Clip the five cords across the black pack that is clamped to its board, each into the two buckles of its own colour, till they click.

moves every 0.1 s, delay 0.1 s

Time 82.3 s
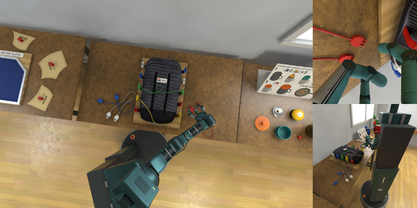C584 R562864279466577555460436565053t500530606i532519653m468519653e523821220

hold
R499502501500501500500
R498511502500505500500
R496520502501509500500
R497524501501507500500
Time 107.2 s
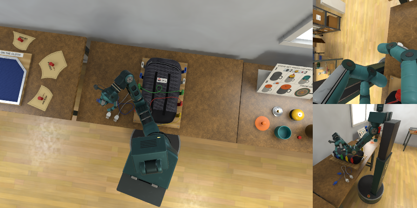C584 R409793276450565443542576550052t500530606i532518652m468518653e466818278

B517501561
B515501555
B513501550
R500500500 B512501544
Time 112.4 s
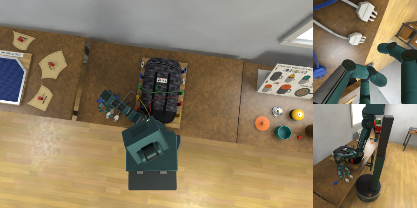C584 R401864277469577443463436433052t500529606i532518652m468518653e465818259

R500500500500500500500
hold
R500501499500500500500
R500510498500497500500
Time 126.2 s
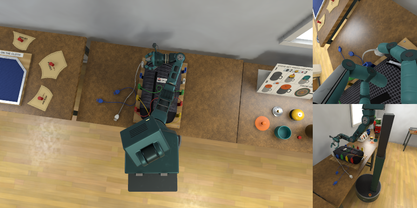C584 R468820359422561512563575522052t500529606i532519653m468519653e505796292

R444496483531483500500
R444502480533483500500
R445507476535483500500
R448512472536484499500
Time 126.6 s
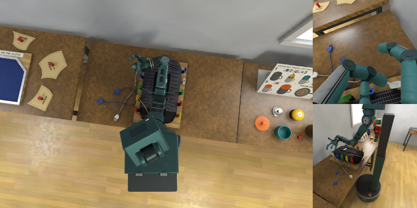C584 R443821350418554521551550570053t500530606i532519653m468519653e493803285

R451517469537483499500
R456521466538481499500
R461524464538479498500
R466525463537476498500
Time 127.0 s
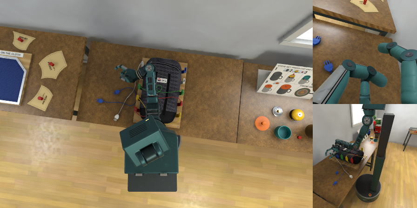C584 R423830335413542525528500596052t500529607i532519653m468519653e486809272

R471524462536474497500
R476522463534472497500
R479520464532470497500
R483519465530468497500
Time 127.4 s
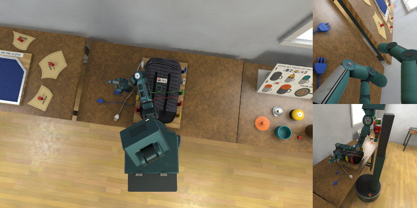C584 R412840318407537507487451586053t500530606i532519653m468519653e482811266

R486517466529467497500
R489516466528466497500
R492515466527464497500
R495514467525463497500
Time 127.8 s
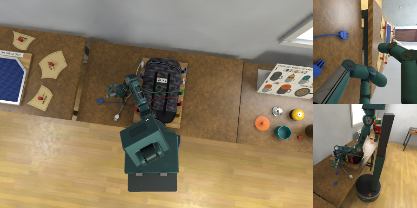C584 R407847302413544477450424541053t500529606i532519653m468519653e478811264

R498513468524463497500
R502513467523463497500
R505513466522463497500
R510513464520462497500
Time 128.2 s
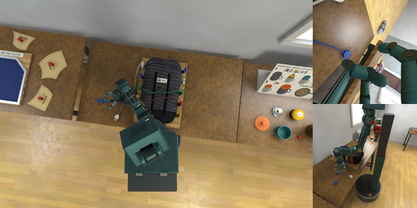C584 R408854287437560451441422481053t500530606i532519653m468519653e475811260

R515513465519463497500
R517513470516469498500
R516515476512476499500
R512516485507484499500
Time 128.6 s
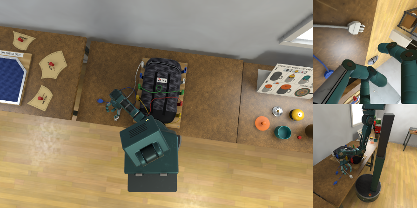C584 R416860273464575444458434438053t500530606i532519653m468519653e478813251

R507516492503491499500
R503510496501496500500
hold
R500500500
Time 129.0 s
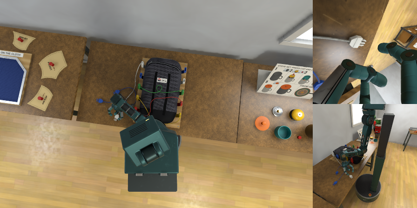C584 R418865271470577444464436432052t500529607i532519653m468519653e479814249

hold
R500502500
R498510501
R497520501500499500500
R498524501
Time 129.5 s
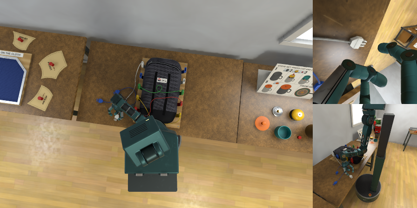C584 R417868271469577443464436433053t500530606i532519653m468519653e479814250

R500523500
R501518500
R501513500
R500508500
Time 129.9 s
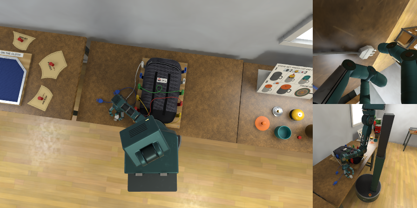C584 R417877271470576443464436432052t500529606i532519653m468519653e478814250

R500505500
hold
hold
hold
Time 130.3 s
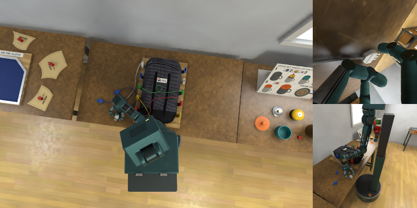C584 R417879271470577443464436432053t500530606i532519653m468519653e478814250

R500500500i491495499m509495499
Ri484491500m516491500
Ri484491500m516491500
Ri488493500m512493500
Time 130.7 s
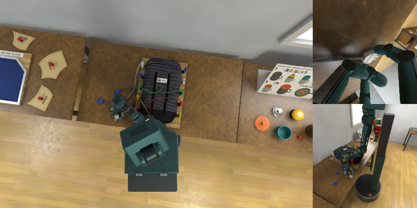C584 R417879271470577443464436432038t500530606i523513654m478513654e478814250

Ri486492497m514492497
Ri480488494m520489494
hold
hold
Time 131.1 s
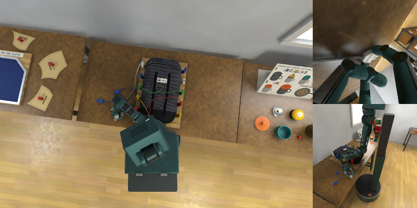C584 R417878272470577443464436432036t500529607i522512657m479512656e478814250

hold
hold
R499491500
R499479503501500499500
R499468514504499499500
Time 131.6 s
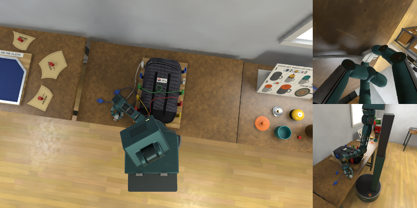C584 R417874272470577444464436432036t500530606i522512657m479512657e478814250

R500463525507498499500
R501460536510498499500
R502460543512498498500
R503459545513498498500
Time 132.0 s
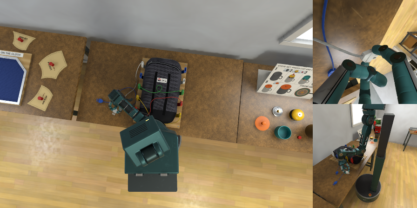C584 R417857287473585455465447422036t500529606i522512657m479512657e474812255

R504459545513499498500
R505458544513500498500
R506457543514501498500
R508457543514502498500
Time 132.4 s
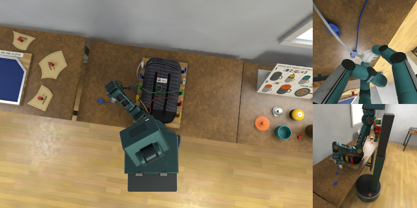C584 R420839307475593473464465413036t500530606i522512657m479512657e468809264

R509457542514502499500
R510456540514503498500
R511456539513504498500
R512454538513504498500
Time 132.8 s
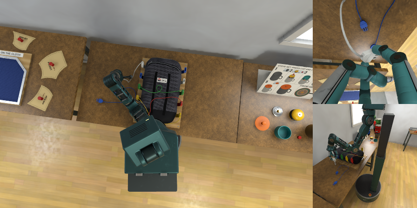C584 R424819326477597494459485410036t500530606i522512657m479512657e462803274

R513454537513504497500
R514453535512505497500
R515453534512506497500
R517452532511506497500
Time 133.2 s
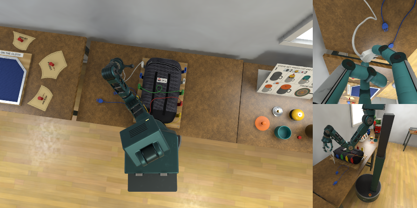C584 R430799342481597514452503412036t500529607i522512657m479512657e457795285

R519451530510507497500
R522451528510508496500
R524452526510508496500
R528452524509510495500
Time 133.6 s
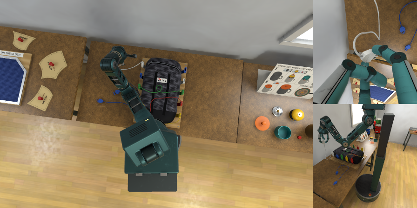C584 R440777355488595530443518420036t500530606i522512657m479512657e454783297

R532454521508511495500
R537457518508512495500
R542461516507514495500
R548467512506516494500
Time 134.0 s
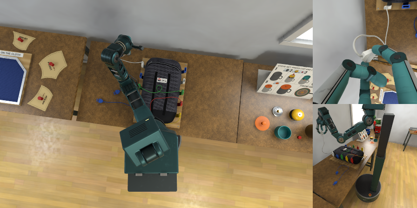C584 R456758364502591542431531434036t500529607i522512657m479512657e455772307

R553475508505518493500
R556486503504519492500
R558495498503520492500
R558505494501521492500
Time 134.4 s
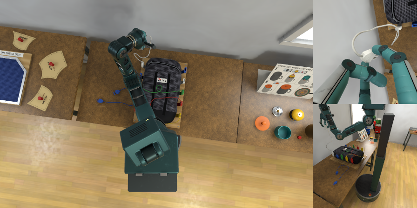C584 R481751366524587543420543458036t500530606i522512657m479512657e462770311

R557514491499521492500
R553523487498520492500
R549529485498520492500
R545535483497519492500
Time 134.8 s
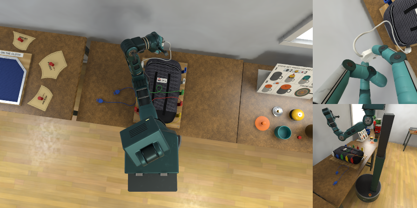C584 R506760360545584531416552483036t500529606i522512657m479512657e472778309

R540540482496517493500
R535545481496516493500
R531547481495515492500
R528550480495513492500
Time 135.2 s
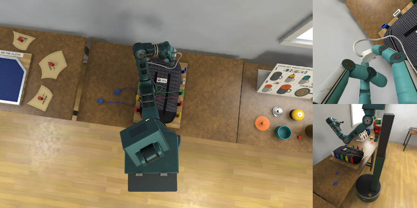C584 R522779352560579512420560500036t500530606i522512657m479512657e480791299

R525551480495512492500
R523552478496510492500
R521553478496508493500
R519553477496507493500
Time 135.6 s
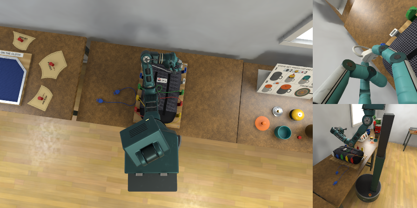C584 R533801342570572498429570507036t500530606i522512657m479512657e485802286

R517551477497506493500
R514546480498504495500
R511540485498503496500
R507532490
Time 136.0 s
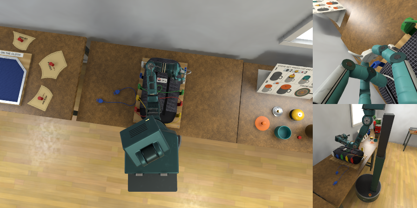C584 R540822333575565490436576509036t500529607i522512657m479512657e488807275

R503524494500501499500
R501513497
hold
hold
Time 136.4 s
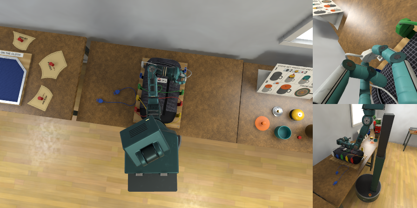C584 R541828331576564489437577509036t500530606i522512657m479512657e488808273

hold
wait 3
R499500501
hold
hold
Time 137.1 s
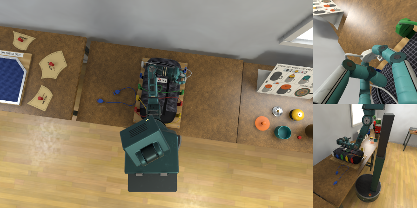C584 R541828332576564489436577509036t500530606i522512657m479512657e488808274

hold
hold
R500506500500499498500
R500512500501498496500
R500513500
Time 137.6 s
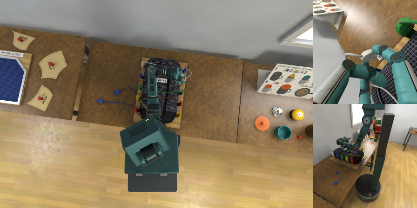C584 R541830332577563490438578509036t500529606i522512657m479512657e488809273

R500512500
R500510500
R500508500
R500508500
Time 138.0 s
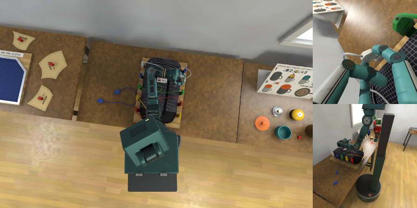C584 R541835332578562491439579509036t500530606i522512657m479512657e488809273

R500508500
R500509500
R501512499
R502513499
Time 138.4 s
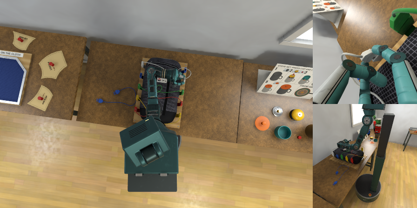C584 R540838332578561491439579509036t500530606i521512657m479512657e488808273

R503512500
R503513500
R503513499
R504511500
